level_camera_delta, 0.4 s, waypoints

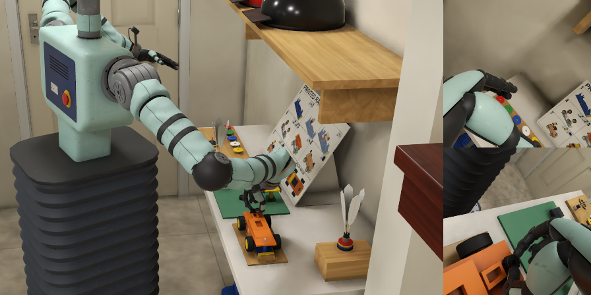R 123 892 1495, 5 100 -8, -55 10 83, 6, tips 11 26 90, 16 51 91, 5 38 53. L -169 642 2087, 80 25 -54, -45 -34 -83, 81, tips 13 10 103, 18 -89 104, 3 -89 105. Base. Camera 1747, 1 42 91, 100 -3 0

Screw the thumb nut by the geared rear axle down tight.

R500500500500494500498t500499500i500500500m500499501 L500500500500500500500 B500500500
